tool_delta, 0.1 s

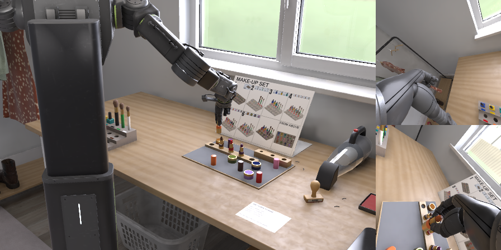R 128 580 1527, 0 100 -1, 1 1 100, 8, tips 13 29 104, 20 51 105, 5 49 105, -9 34 47, -18 35 43. L -489 160 1830, 0 100 0, 13 0 -99, 81, tips 13 10 103, 18 -89 104, 3 -90 105, -11 -90 102, -24 -88 86. Base. Camera 1511, 0 36 93, 100 0 0

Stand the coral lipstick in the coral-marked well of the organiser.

R572522482500500488492t501510497i499494498m500496499r500501499l501499500 L500500500 B500500500
